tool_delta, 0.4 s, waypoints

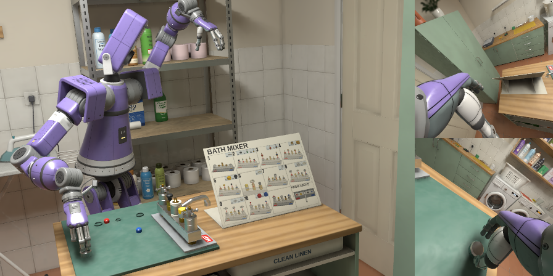R -440 649 1311, 0 100 0, 35 0 -94, 47, tips 15 16 124, 23 78 125, 7 78 125, -10 40 66. L -2 88 2012, 0 100 0, -84 0 54, 96, tips 15 12 123, 21 -106 124, 4 -106 125, -13 -107 122. Base. Camera 704, -2 24 97, 100 7 0

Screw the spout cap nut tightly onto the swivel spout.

R500499523500499511499t500500500i500499500m500500500r500500500 B500500500
